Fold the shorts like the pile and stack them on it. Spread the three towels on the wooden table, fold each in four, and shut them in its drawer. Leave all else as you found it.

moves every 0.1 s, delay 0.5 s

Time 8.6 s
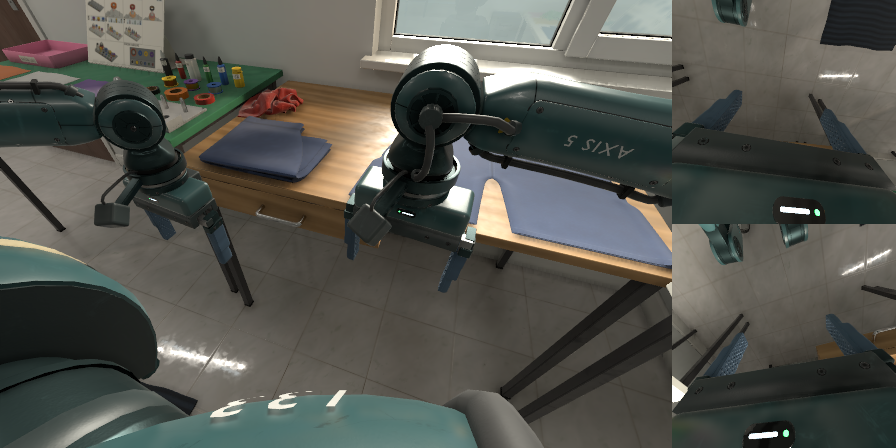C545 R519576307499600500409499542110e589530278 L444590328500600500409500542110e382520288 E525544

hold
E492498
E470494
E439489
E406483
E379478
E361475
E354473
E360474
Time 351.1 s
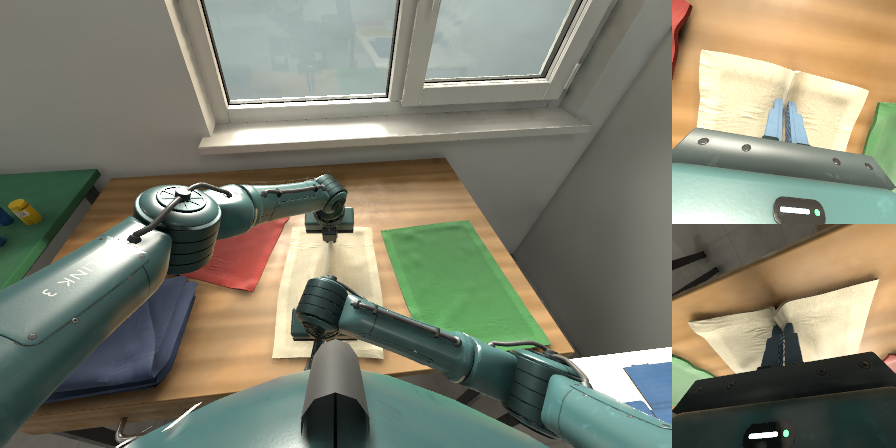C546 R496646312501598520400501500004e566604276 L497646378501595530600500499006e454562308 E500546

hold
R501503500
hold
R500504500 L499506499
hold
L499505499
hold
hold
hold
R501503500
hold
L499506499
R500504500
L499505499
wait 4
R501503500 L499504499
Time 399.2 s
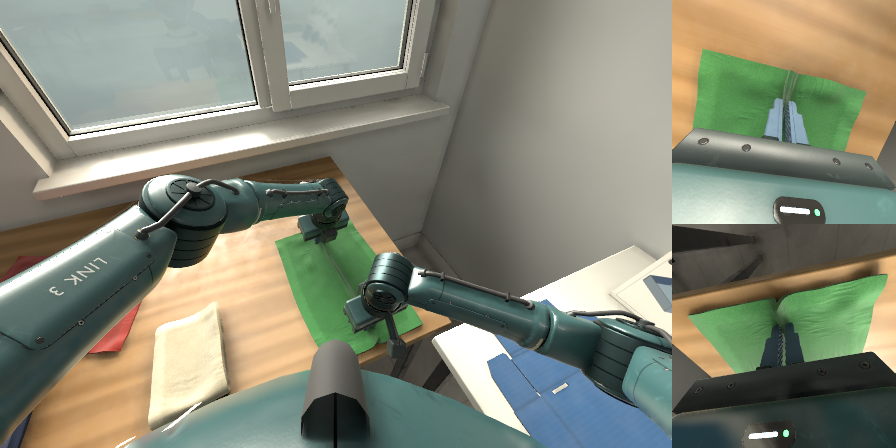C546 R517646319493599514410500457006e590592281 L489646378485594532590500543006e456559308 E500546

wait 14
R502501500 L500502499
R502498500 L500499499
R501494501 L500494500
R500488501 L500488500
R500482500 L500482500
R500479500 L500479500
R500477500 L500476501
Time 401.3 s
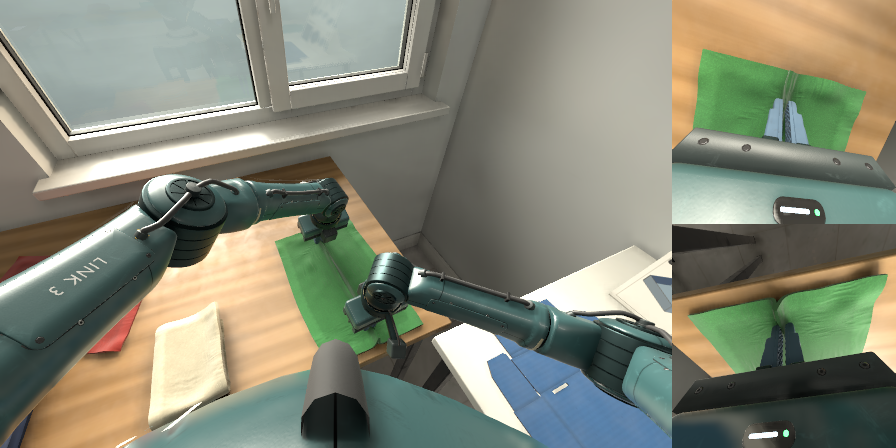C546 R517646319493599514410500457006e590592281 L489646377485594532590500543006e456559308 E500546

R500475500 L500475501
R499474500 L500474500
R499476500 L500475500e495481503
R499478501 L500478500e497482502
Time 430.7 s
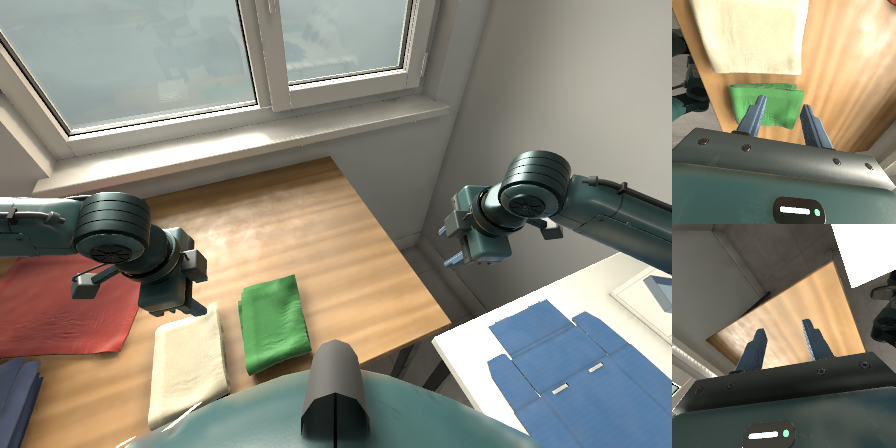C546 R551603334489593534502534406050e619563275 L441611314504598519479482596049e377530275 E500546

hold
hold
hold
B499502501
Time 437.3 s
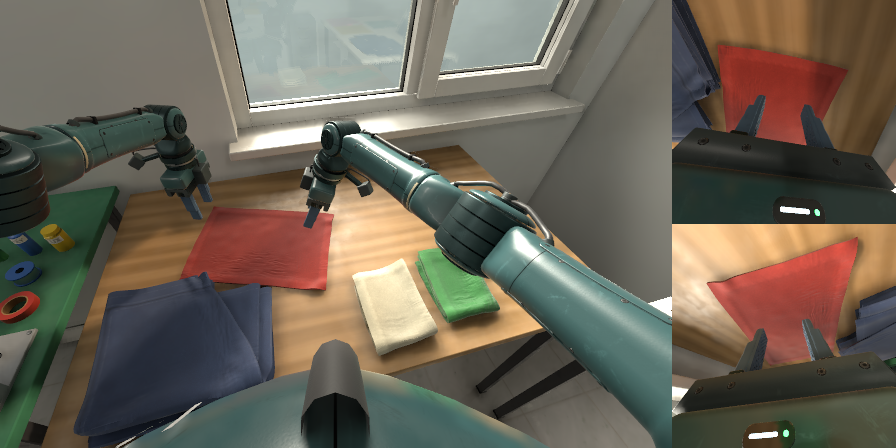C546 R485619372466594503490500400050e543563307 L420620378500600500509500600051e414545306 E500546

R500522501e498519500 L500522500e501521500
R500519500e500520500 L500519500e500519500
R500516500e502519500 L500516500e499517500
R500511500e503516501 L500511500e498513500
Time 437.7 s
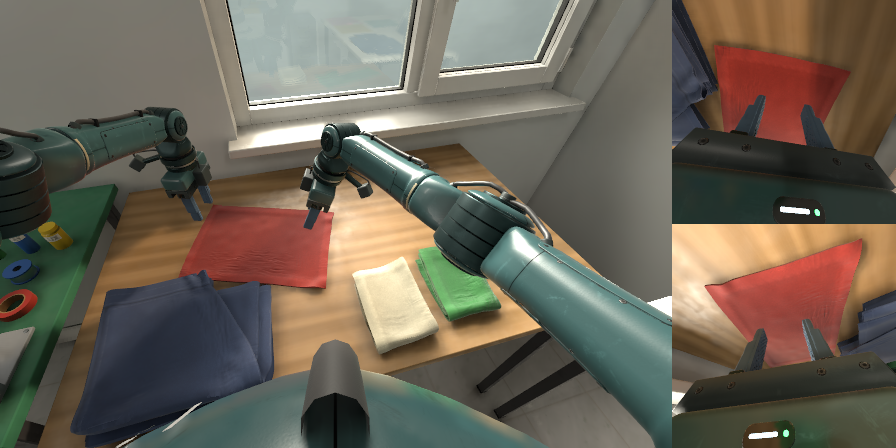C546 R484621372466594503490500400050e543562307 L420621378500600500509500600051e414545306 E500546

hold
hold
hold
hold
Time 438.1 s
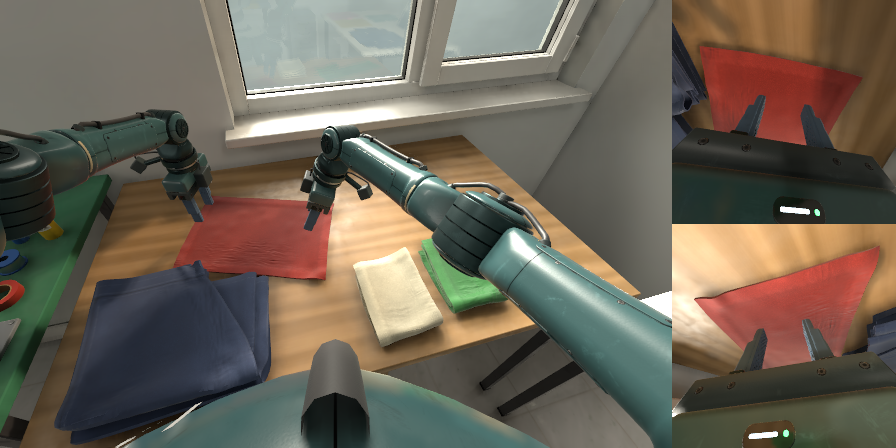C546 R484622372466594503490500400050e542562306 L420622378500600500509500600051e415545306 E500546

R500501500
R500503500 L500503500
R500509501 L500509500
R500514501 L500514500
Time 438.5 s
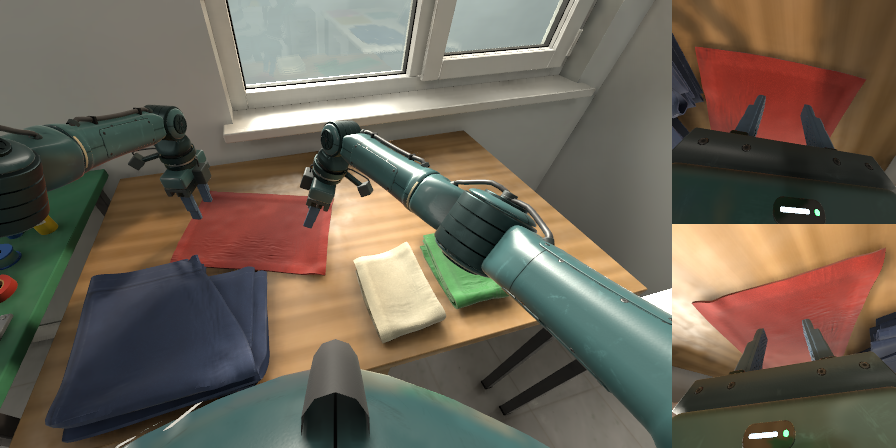C546 R484620372466594504490500400050e543563307 L420620378500600500509500600051e414545306 E500546

R500515501 L500516500
R500514501 L500516500
R500514502 L500515500
R500512502 L500512500
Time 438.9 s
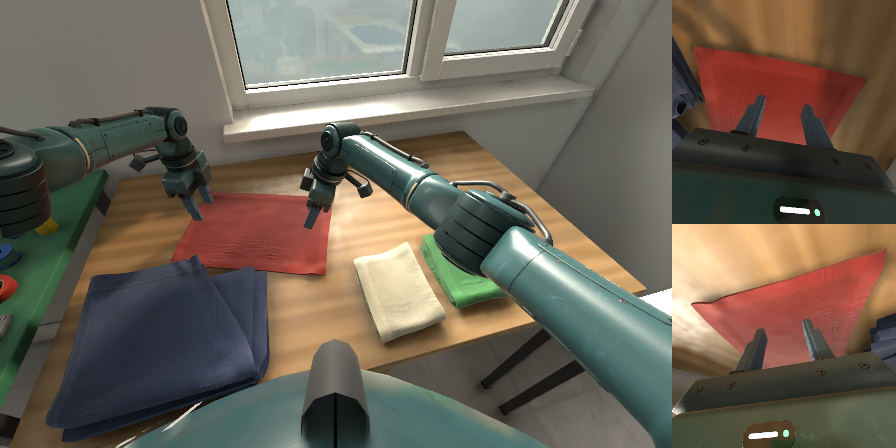C546 R484621372466594503490500400050e543563307 L420621378500600500509500600051e414545306 E500546

R500506501500500500500 L500506500
hold
hold
L500500500
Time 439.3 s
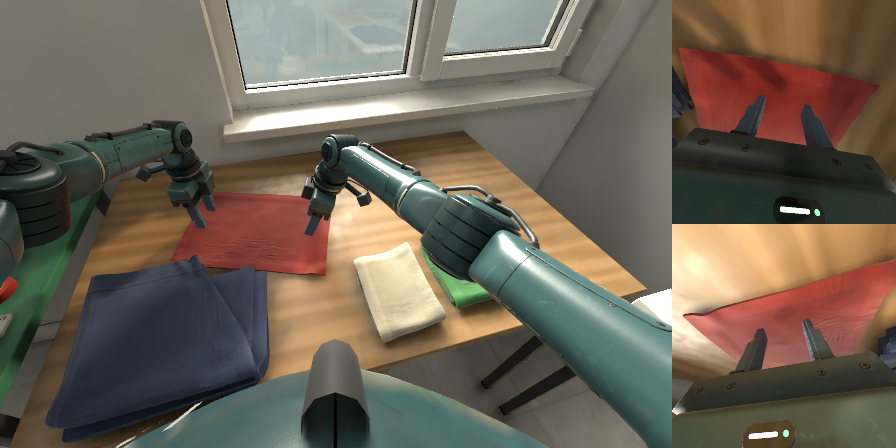C546 R485627373466594503490500400050e539563306 L420628378500600500509500600051e417550307 E500546

R500500500
hold
hold
L501500500
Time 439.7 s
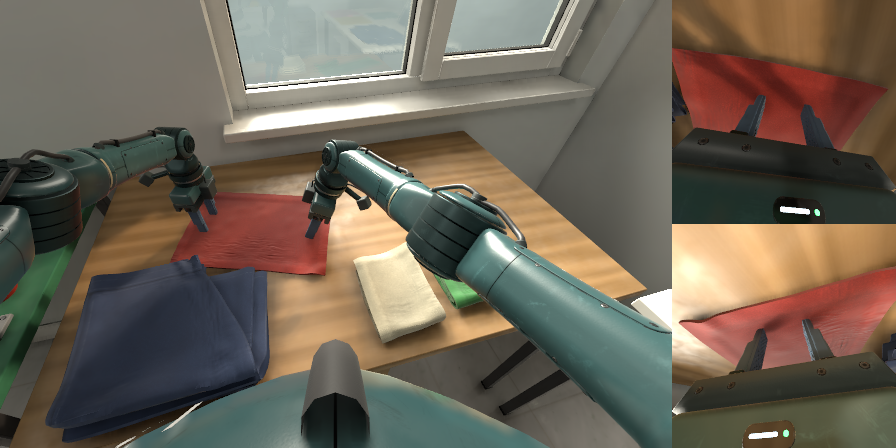C546 R484630373466594503490500400050e534562305 L420630378500600500509500600051e418552307 E500546

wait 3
R500501500 L500502500
R499502500 L500503500
R499503500 L500504500
R499504499 L500504500
L500503500
hold
hold
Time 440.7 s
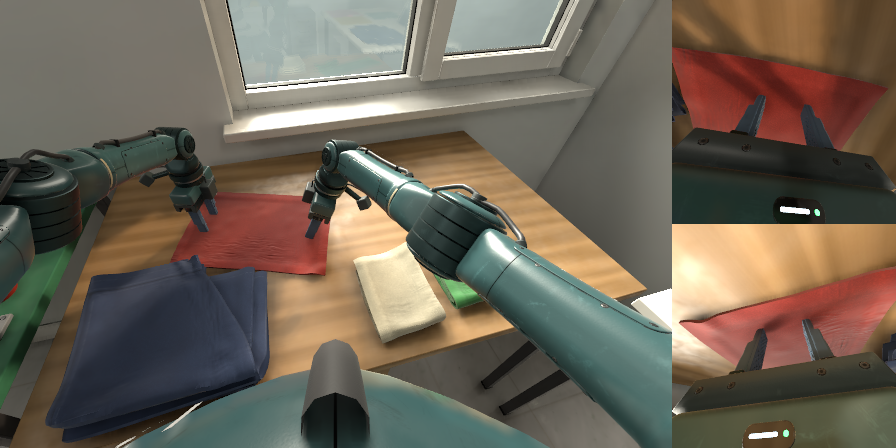C546 R485630373466594503490500400050e534561305 L421630378500600500509500600051e418552307 E500546

hold
hold
hold
R499502500e495500499 Le498502500
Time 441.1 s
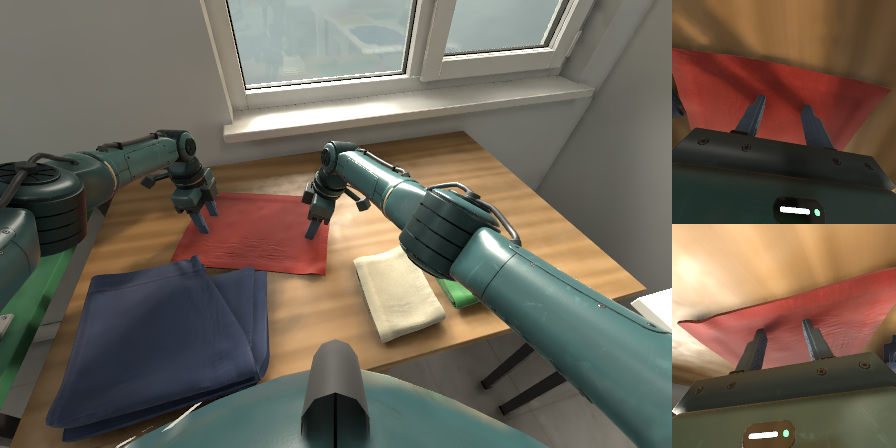C546 R484631373466594504490500400050e531560304 L421631378500600500509500600051e419553307 E500546

Re499504501
Re510511502 Le497502500
Re513513503 Le497502500
Re511511503 Le496502500
R500503500e509510502 Le496503500
Re507510502 Le496503500
Re507510502 Le496503499
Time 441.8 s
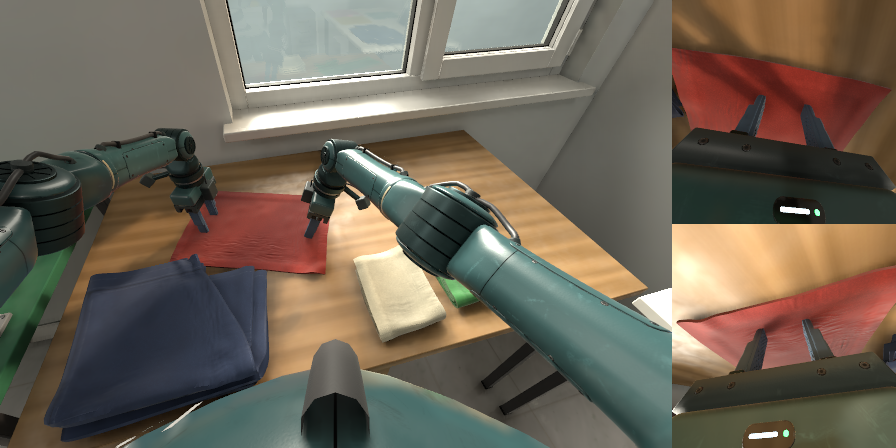C546 R484629373466594503491500400050e531560304 L421630378500600500509500600051e419553307 E500546

Re506509501 Le497503499
Re505509501 Le497504499
Re505509501 Le497504499
Re505508502 Le497504499
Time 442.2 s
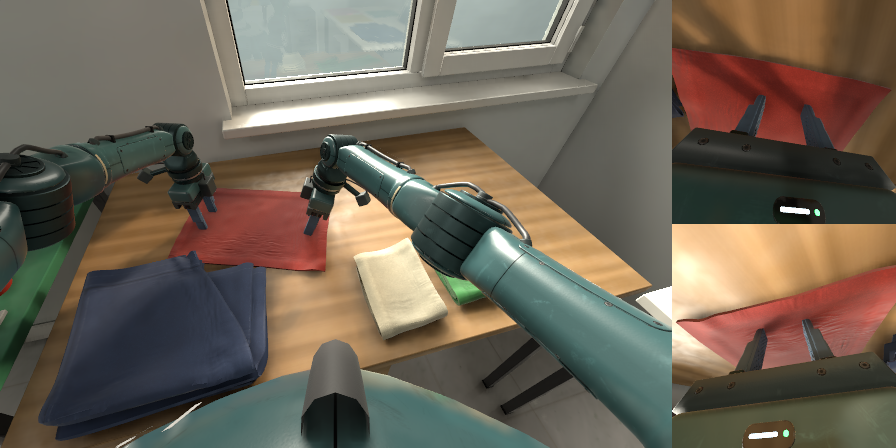C546 R484626373466594503490500400050e536562306 L421628378500600500509500600051e417550307 E500546

Re504507501 Le497504499
Re503507501 Le498503500
Re503507501 Le498503500
hold
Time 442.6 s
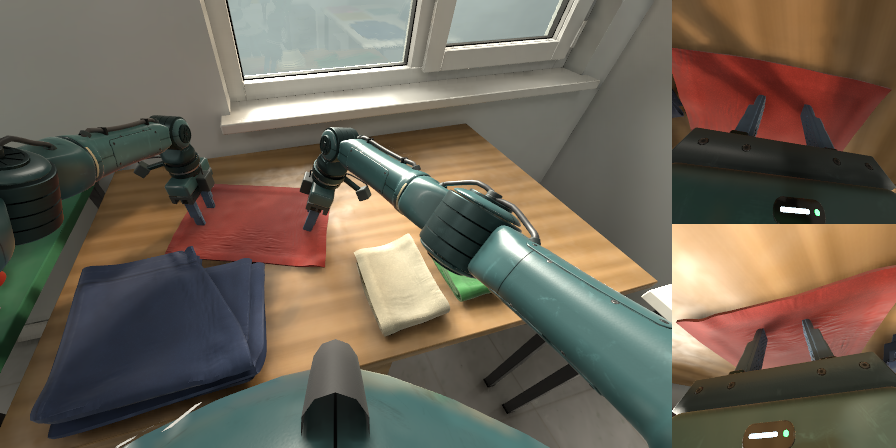C546 R484623373466594503490500400050e538562306 L421624378500600500509500600051e415548306 E500546

Re502506501 Le499503500
hold
R500503500e502505501 Le499504499
Re501504500
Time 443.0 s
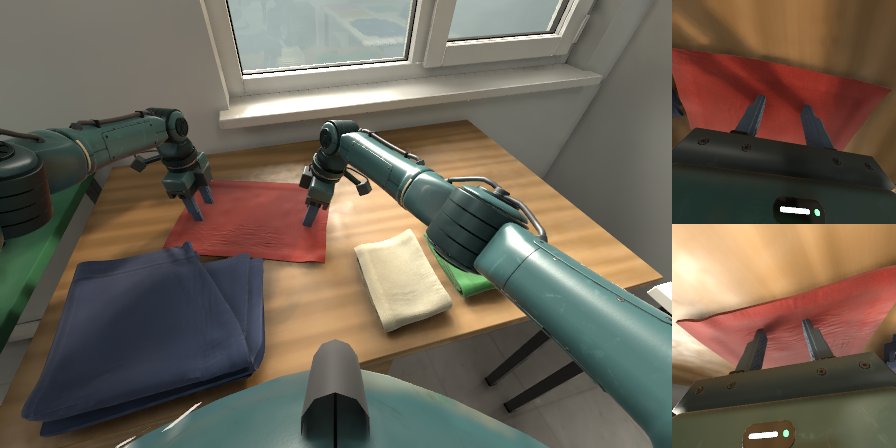C546 R484619373466594503490500400050e540561307 L421620378500600500509500600051e414546306 E500546

hold
hold
hold
hold
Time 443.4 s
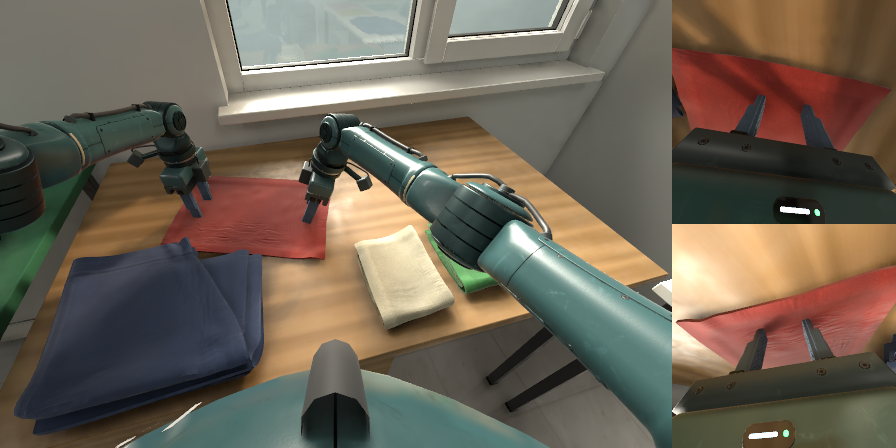C546 R484616373466594503491500400050e541560307 L421618378500600500509500600051e413544306 E500546

R500504500500500500490 L500503500500500500490
R500504500500500500490 L500504500500500500490
R500504500499500500490 L499504500500500500490
R501504500499500500490 L499505500499500500490
R500505500500500500490 L499505500499500500490
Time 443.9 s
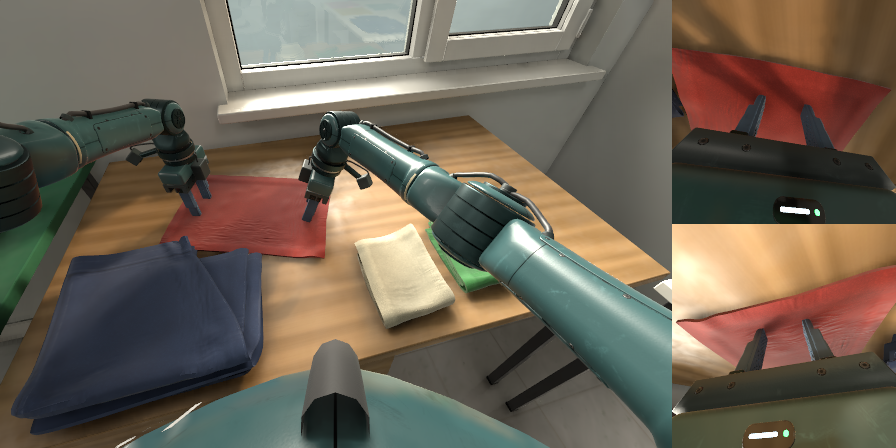C546 R484616373466594503490500400050e542560307 L421617378500600500509500600051e413543306 E500546

R500505500500500500490 L500505500500500501490
R500505500500500499490 L499506499500500500490
R501505500499500499490 L499506499499501500490
R501505500499500500491 L499506499499500500490
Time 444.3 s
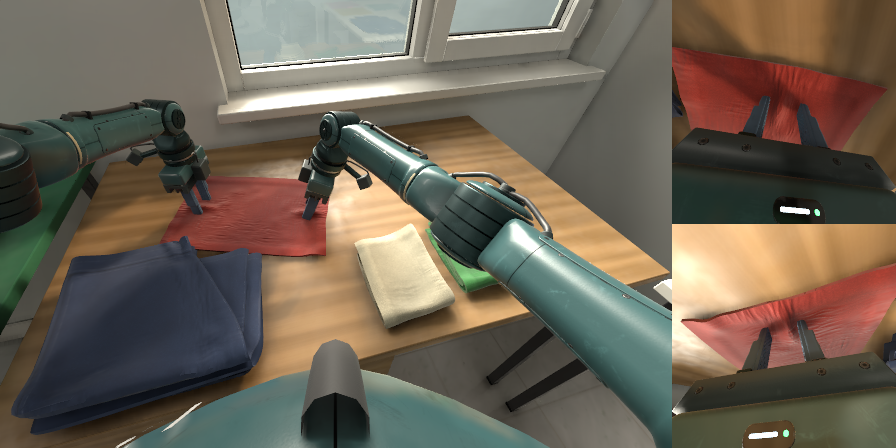C546 R484616373465594503491500400033e541560307 L421617379500600501509499600035e413544306 E500546

R501505500500500500494 L499505500500500500493
R501505500500500499495 L499506500500500500494
R501505501
hold
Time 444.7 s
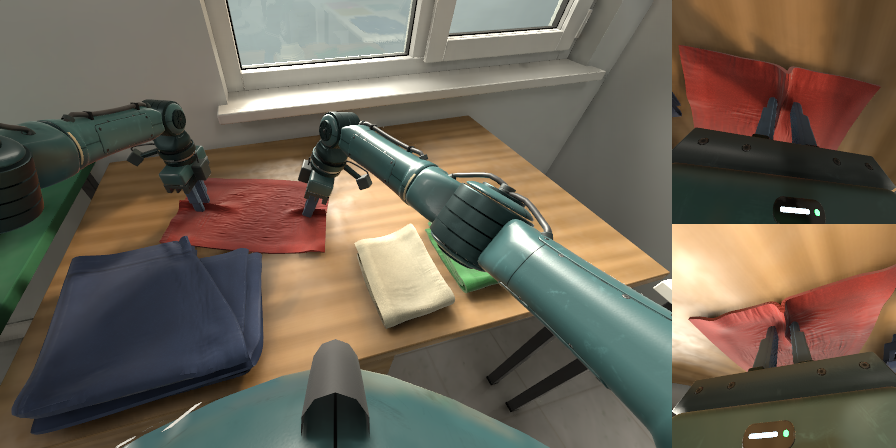C546 R483616373465594503491500400014e541560308 L421617379500600501509499600016e413544306 E500546

L499505500
hold
R501505501500501500490 L499506500
hold
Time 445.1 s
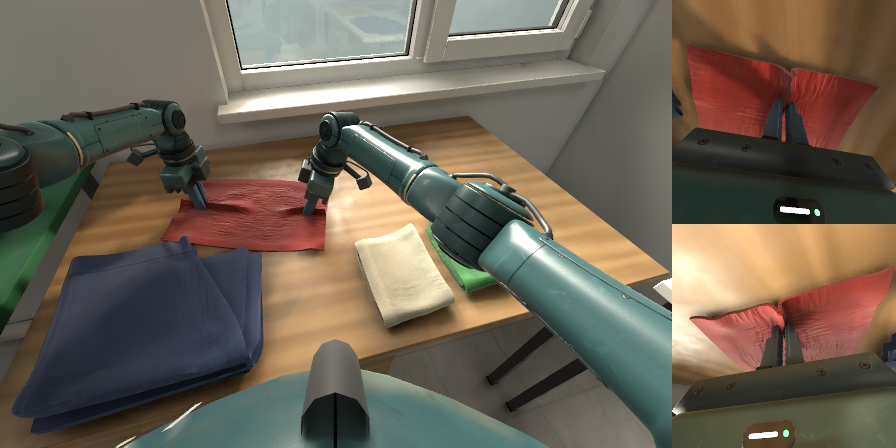C546 R483616373465594503491500400006e541560308 L421617379500600501509499600007e413544306 E500546

hold
hold
R501506501
hold
R501505501
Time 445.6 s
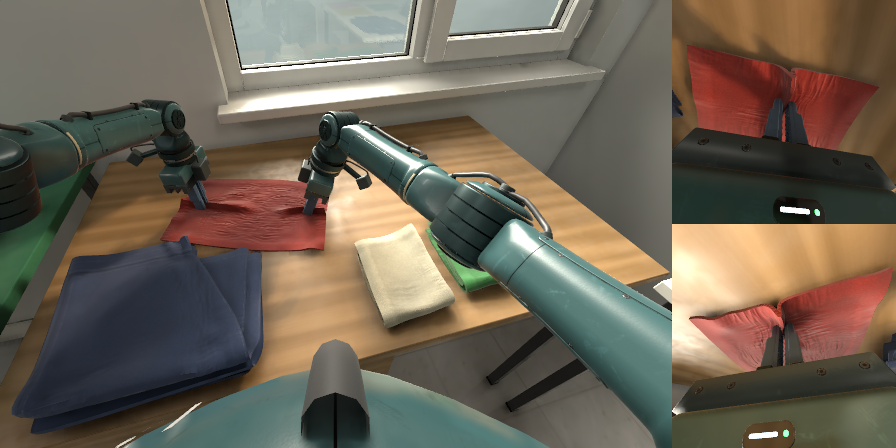C546 R483616373465594503491500400005e541560308 L421617378500600501509499600006e413544306 E500546

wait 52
R501504501 L499502501
R501502501 L499498501
R501497500 L499493501500500501490
R501491500 L500487500
R501486500501500500500 L500483500501500500500
R500481500502500500500 L500480500
R500477500502500499500 L500477500502500499500
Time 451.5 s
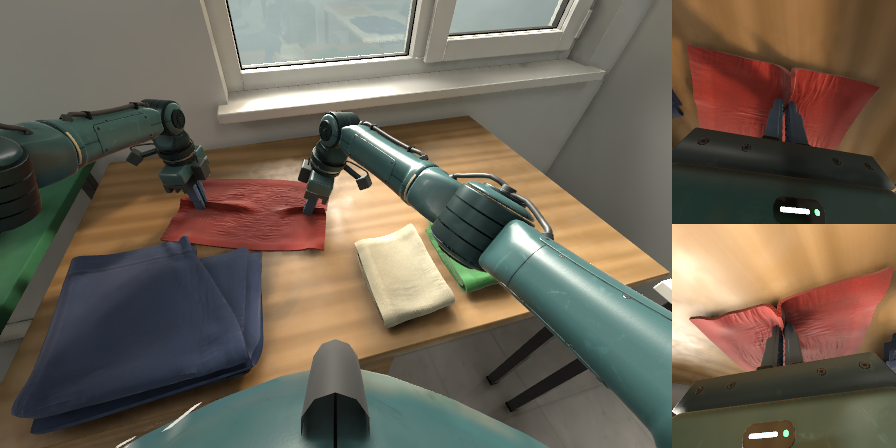C546 R483615373465594503491500400005e542560307 L421617378500600501509499600006e413544306 E500546

R500476500502500499500 L500476500503500500500
R500475500503500500500 L499475500503500500500
R500476501503500500500 L500476501503500499500
R500478501503500500500 L500477501504500499500
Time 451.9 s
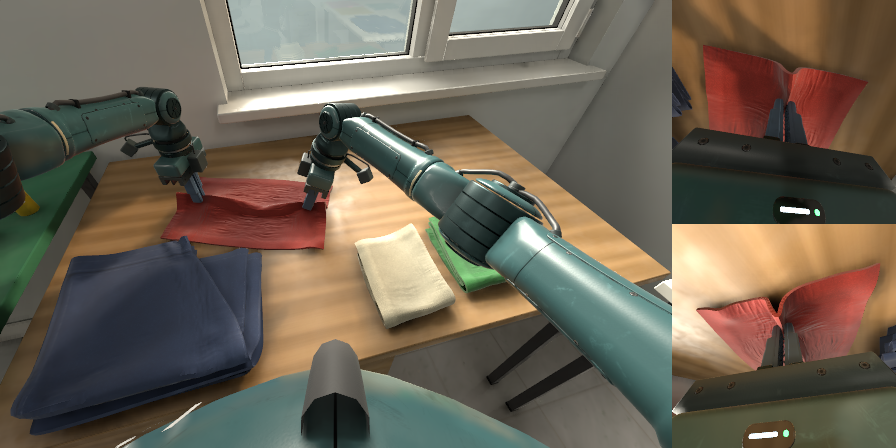C546 R484610373466594505491501400004e544560308 L421610378500600501509499600005e411540305 E500546

R500479501504500500500 L501479501504500500500e493485494
R505480506506500499500 L505480505505500500500
R511481512507500499500 L511481512507501499500
R517482519508500500500 L518482519509500499500
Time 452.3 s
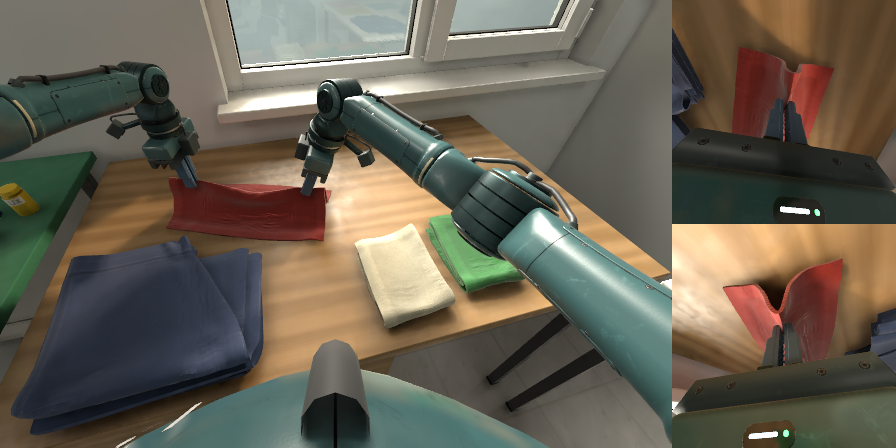C546 R484600373466594509490506401004e547557309 L421600378500600506509494599005e406535303 E500546

R522483525510499499500 L523483525510500499500
R524487527510500499500 L524487527510500499500
R523491525509500499500 L523492526509500499500
R520495523508500499500 L520497522508500499500
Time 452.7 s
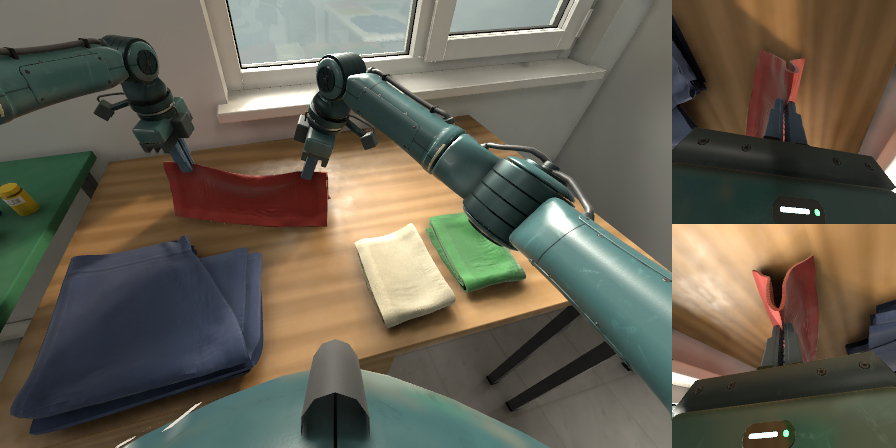C546 R485590375467593515491513401004e550554310 L422590380501599513509487599004e404529300 E500546

R518499520507500500500 L518499519507500500500
R516501518506500500500 L516501518507500500500
R516501517506500499500 L516501518506500499500
R515501517506500499500 L515502517505500499500
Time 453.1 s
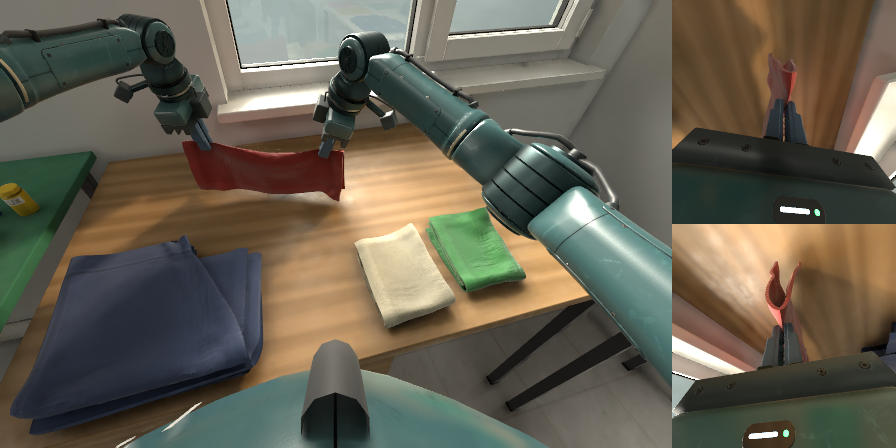C546 R495583385468591528491526404004e555551311 L432584391503596526509473596004e409527303 E500546

R515502516505500499500 L514502516505500500500
R514502515504500500500 L514503515505500500500
R512502513504500500500 L512503513504500499500
R507502508 L507502508
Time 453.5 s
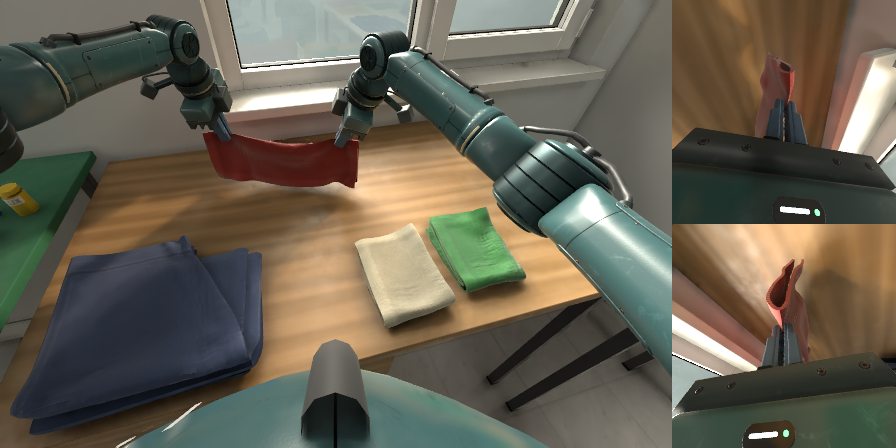C546 R503583394468588536491536407004e558550311 L440583399503593536509464593004e417529307 E500546

L502501503501500500500
hold
hold
hold
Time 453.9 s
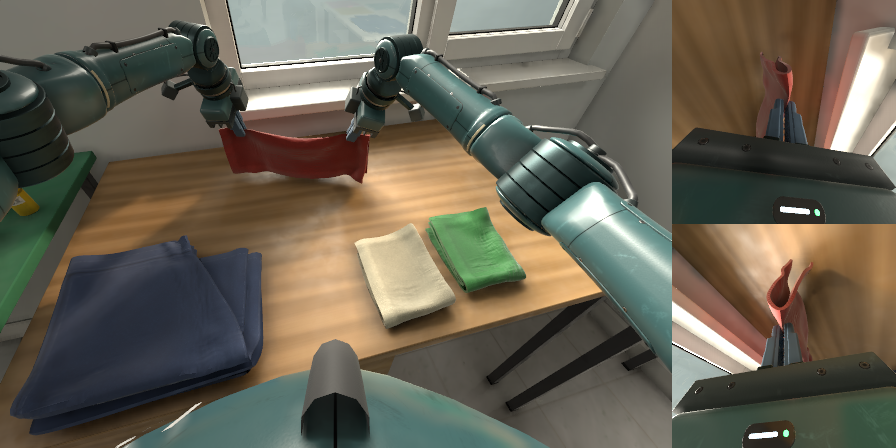C546 R509584401469585542492542410004e559550311 L446584406504591542509458590004e425532310 E500546

hold
hold
hold
hold
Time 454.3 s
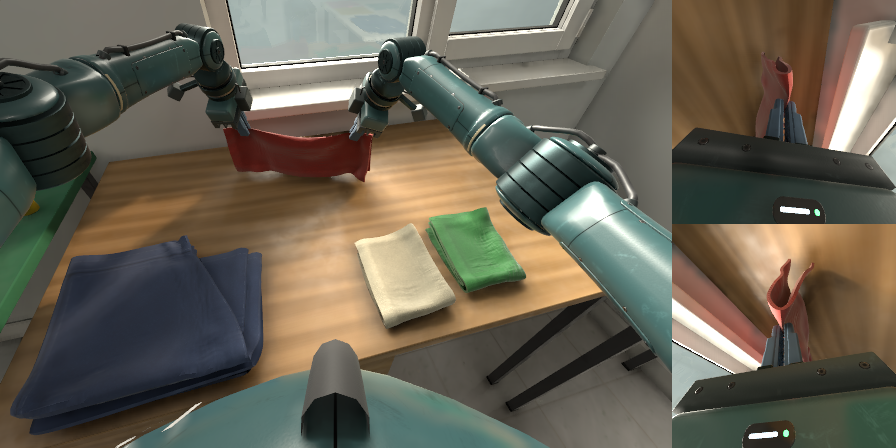C546 R510584402469585543492543410004e559549311 L447584407504590543509456590004e429533310 E500546

hold
hold
R499504495501500500500 L500502495501500500500e488493497
R498508489e518511497 L500506489
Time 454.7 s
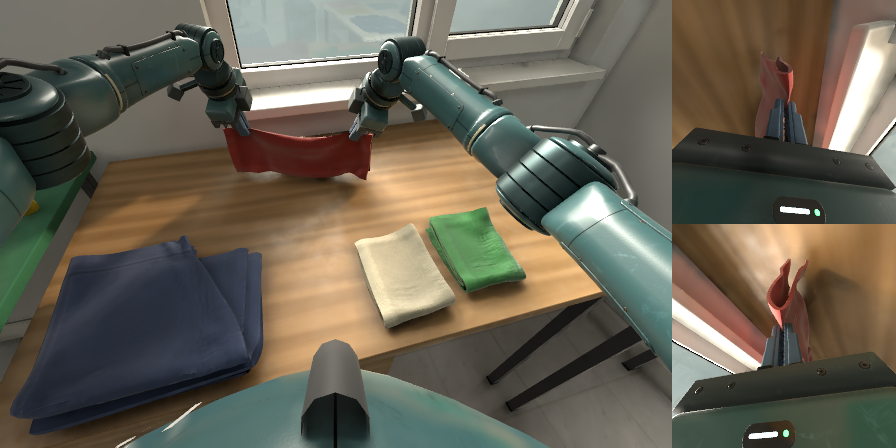C546 R510584402469585543492543410004e559549311 L447584407504590543509456590004e428533310 E500546

R499512486 L498511487501499500500
R499514487 L499513488
R499516487 L499515487
R498515487501500501500 L499515486501501500500
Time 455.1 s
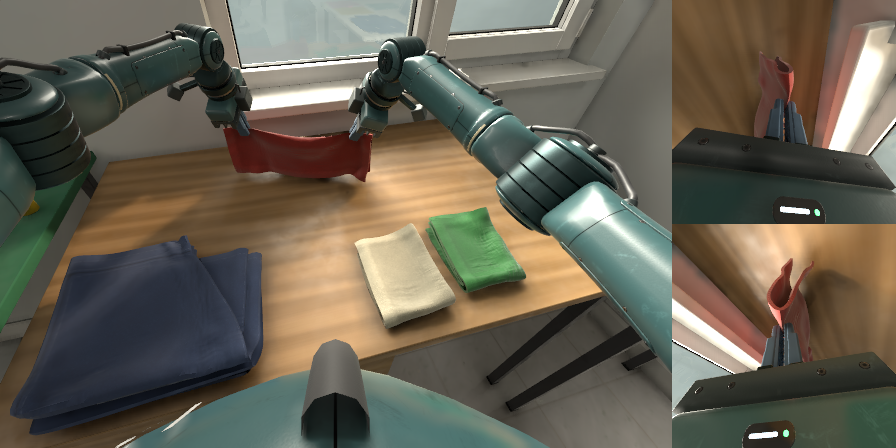C546 R510584402469585544492543410004e559549311 L447585407504590543509456590004e428533310 E500546

R499515486502500500500 L498515486502501500500
R499515485503500500500 L498514486502500500500
R499515485503500500500 L499514486503500499500
R498514486503500500500 L499513486503500499500
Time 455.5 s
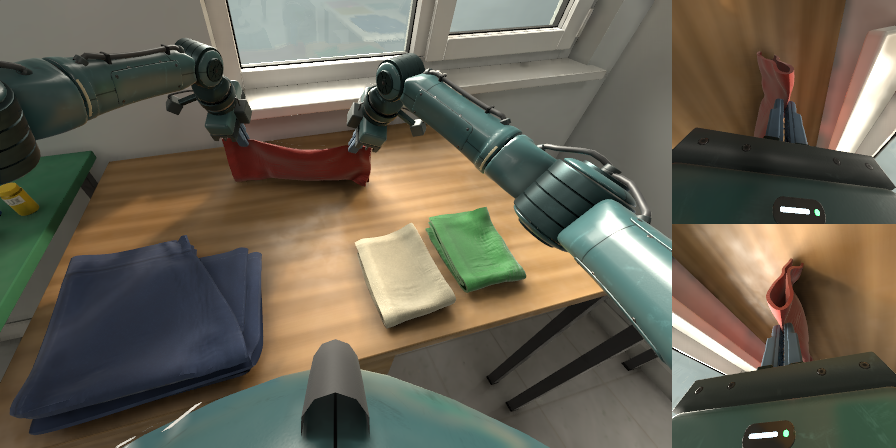C546 R509589396469584544492544410004e566555310 L447589402504590544508455589004e419530308 E500546

R498513486 L498513486503500500500
R499513486502500500500 L499512486503500500500
R499512487503500499500 L499512487502500500500
R498512487503500499500 L499511488502500500500e492498495
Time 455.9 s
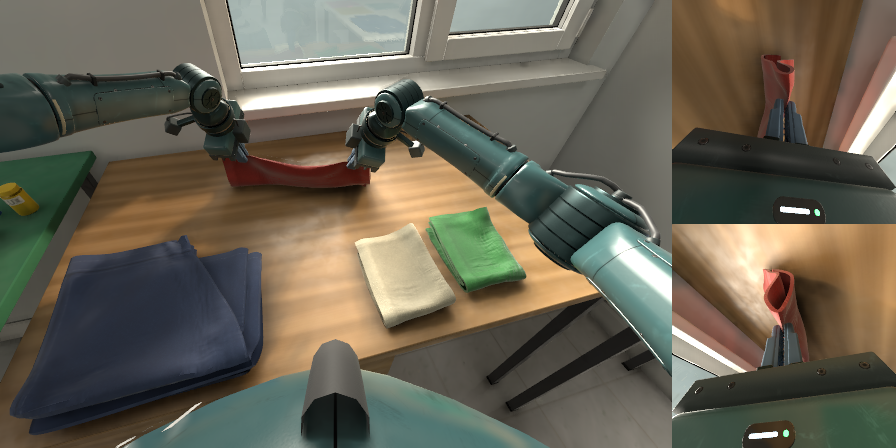C546 R509596390469583547491547412004e572562307 L446596395504588547508453588004e412531305 E500546

R498511488502500500500 L498511488502500500500e492499495
R499511488502500500500 L499510488503500500500e492500495
R499511488502500500500 L499511488
R499510488502500500500 L499510489502500499500
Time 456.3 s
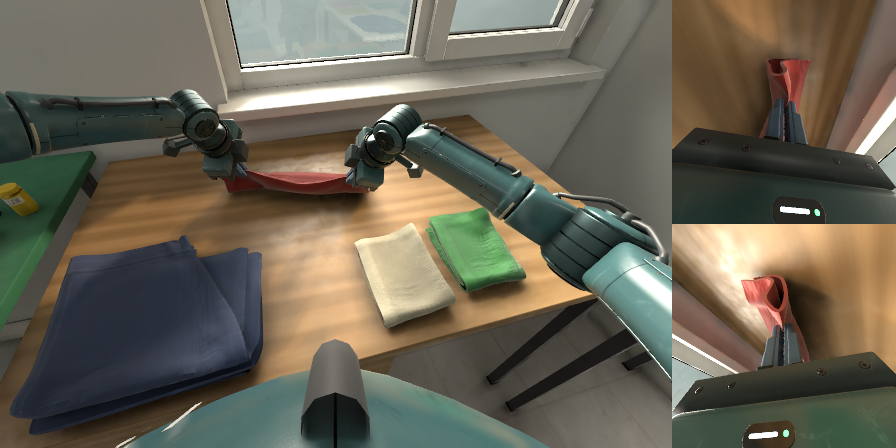C546 R508602384470581550492550414004e577567304 L446602389505586550508449586004e405531302 E500546

R499510489502500500500 L499510489502500499500
R499509489503500500500 L499509489503500500500
R499508489 L499508489
R499507490502500500500 L499508490502500500500
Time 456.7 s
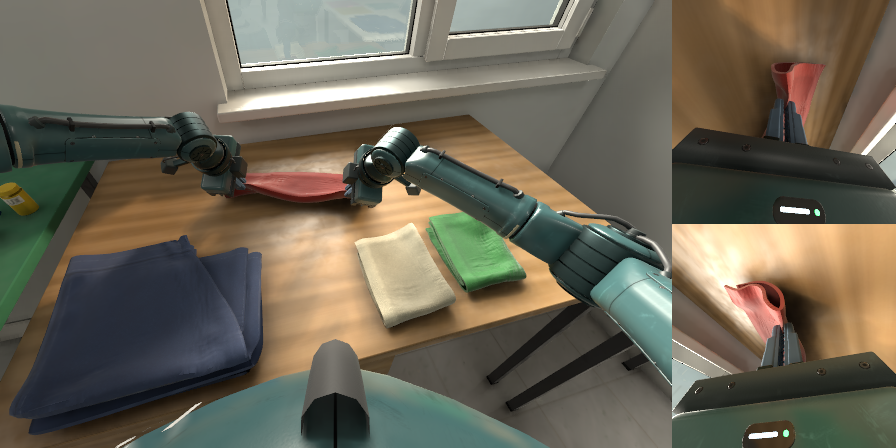C546 R508607378470580553492553416004e580571301 L445607383505584553508446584004e401531299 E500546

R499505494 L499505494
hold
hold
hold
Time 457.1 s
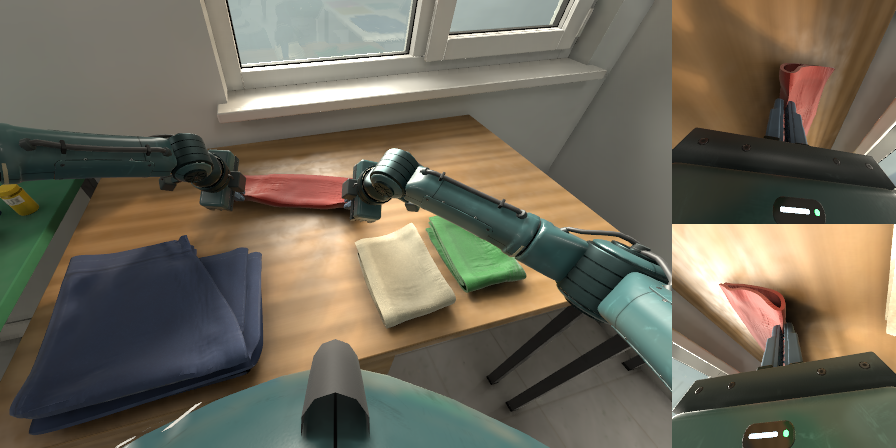C546 R507611373470578555492556417004e583575298 L445611378505583556508444582004e398532297 E500546

hold
R500498503500499500514 L500498504500500500515
R501497506500499500521 L500496507500500500521
R501497506 L501496506
R500497503 L501497503
hold
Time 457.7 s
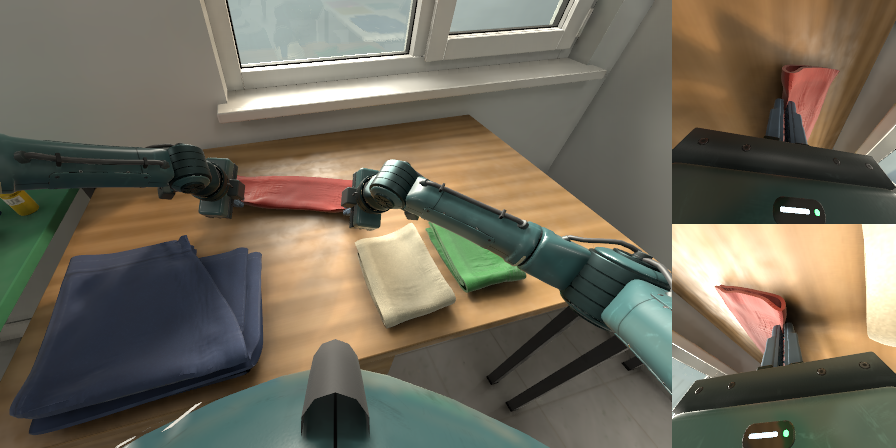C546 R507613371470577556492557418004e584577296 L445613376505582557508443582004e396533296 E500546

L500499501
hold
L500500499
R500499495 L499499494
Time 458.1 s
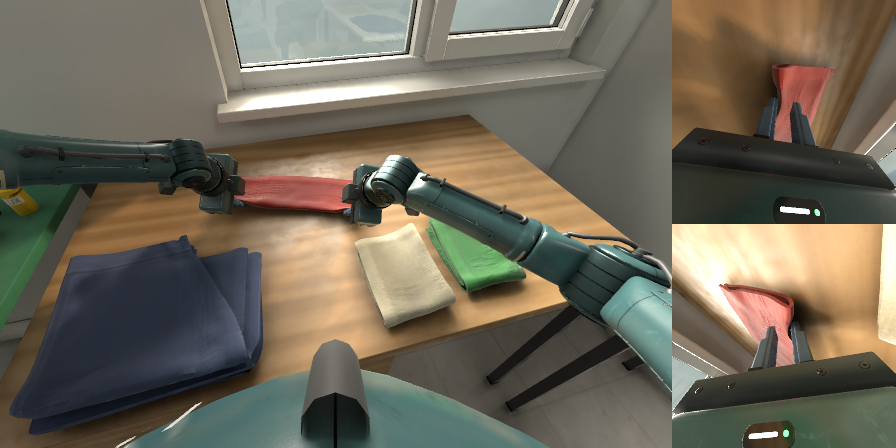C546 R507612373470577556492557418025e584576297 L445612378505582557508443582024e397533297 E500546

R499498490 L498498489
R499496486 L498496486
R499495484500500500504 L499494486500501500504
R501492486499501499500 L500491490498505503500e497489496
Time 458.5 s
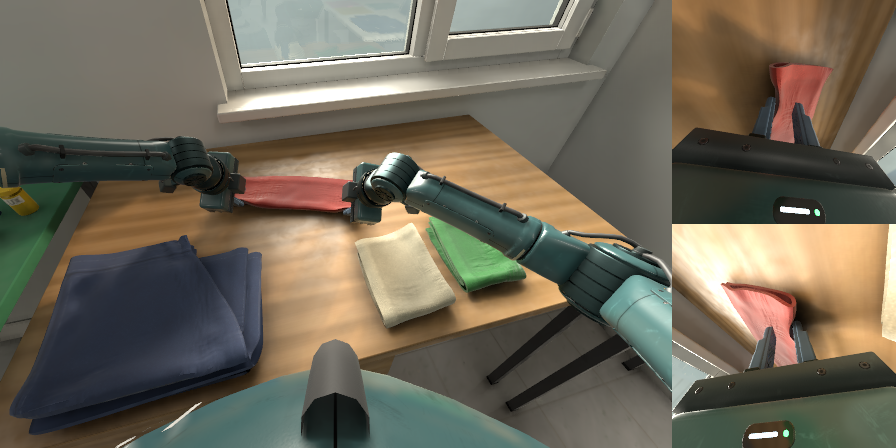C546 R507611373470577556492557418025e584576297 L445611379505582557508443582025e397533297 E500546

R504487490497502499503 L501488495495509505507e503484500
R506482492496503500500 L503483500493511506500
R508479493496503500504 L504478502492512507503
R511476495496503500500e507485504 L506476503492512508500
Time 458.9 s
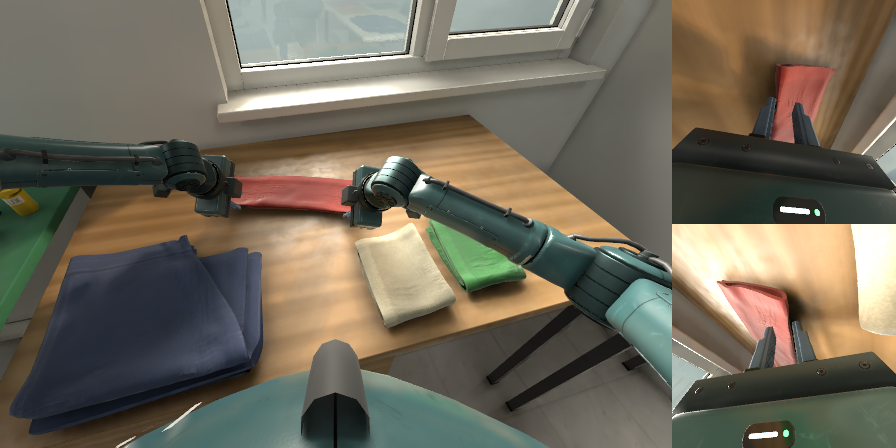C546 R507610368470577556492557418027e585576296 L444610374506582557508443582025e395532295 E500546

R513475495496504500503 L506477503493512507503
R513476494497503499500 L507481503493512507500
R514478494497503499500 L507486504493512507504
R516482495497502499500 L509491505495513507500
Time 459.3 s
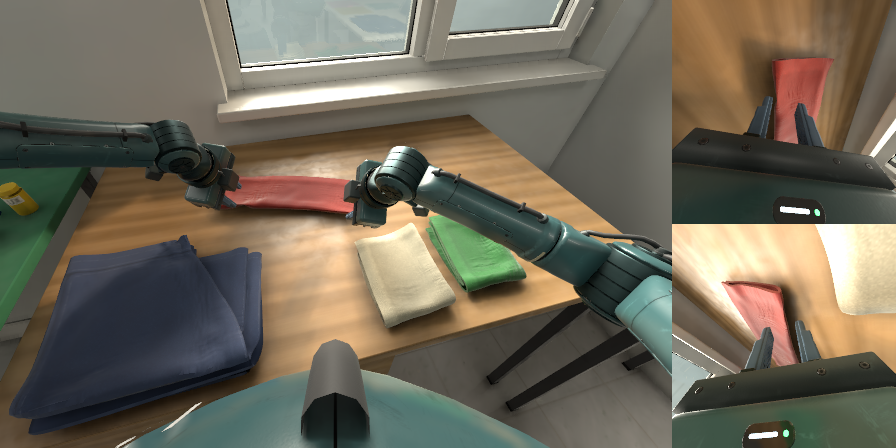C546 R509603364472580554490553416036e588574296 L445603372506587550523450584036e395526294 E500546

R518486495497501498504 L510496504497514506503
R520488494497501498500 L512499505498515506500
R521489493497501497500 L514500506499516506500
R525490493497501497500 L517500506500516505500
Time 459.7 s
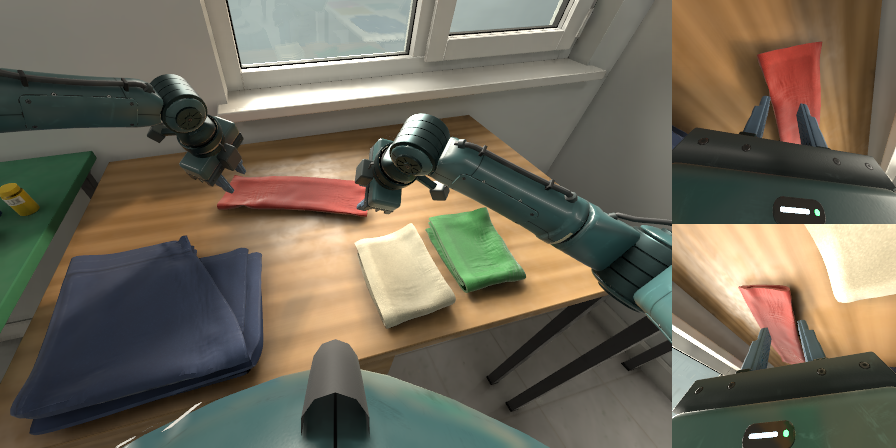C546 R515593361475582551486549414039e591569298 L448594373504592538543464582043e399521296 E500546

R527490494498501497503 L518500506500515505506e516500508
R529491494498500497500 L519500506500515505500e518498508
R530491493498500498500 L520500507500515505500
R529492493497500498500 L521500507500515505500
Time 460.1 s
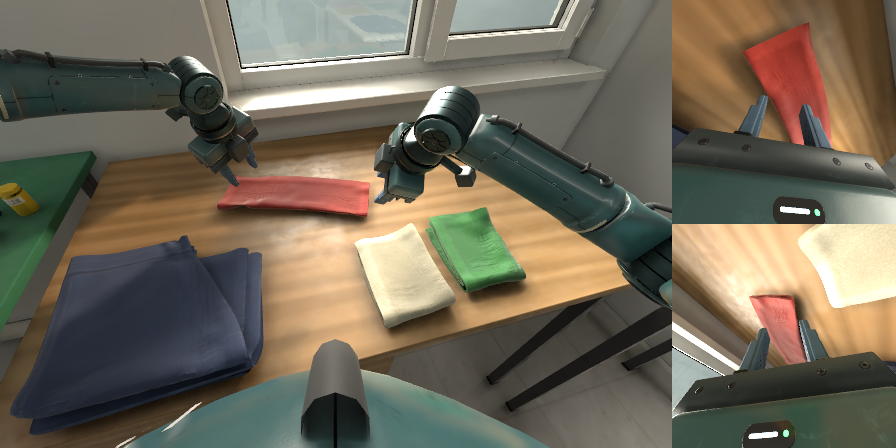C546 R523587358479585548486546412043e596565297 L452592376503594533564473572046e405521300 E500546

R528493494497501497503 L520500506500516505505
R525493495498501497500 L517501506500516505500
R522494496498500497500 L516500506500515505503
R520494496497500497500 L514500506500515506500
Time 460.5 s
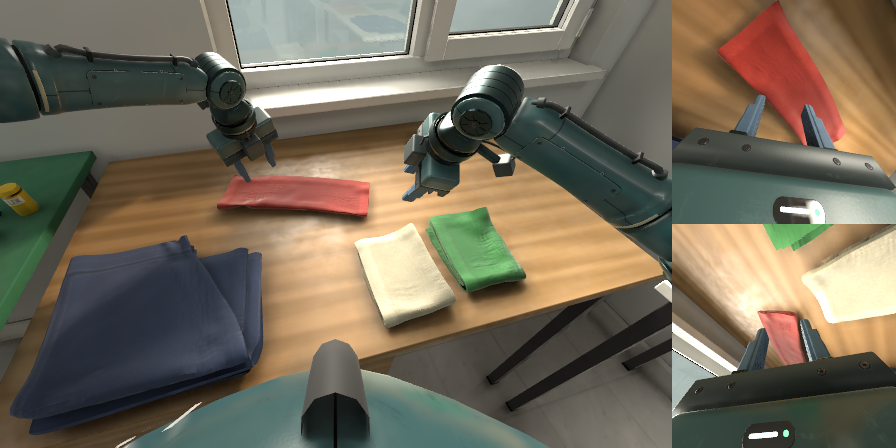C546 R535582355483588545487543411046e603561293 L460592378503595532581479554052e412521304 E500546

R517494497497501498500 L512501506499515505500
R514495497498501498500 L511504506499514504500
R512495498498500498504 L509507505499512504500
R510496498498500498500 L508512505499511504500
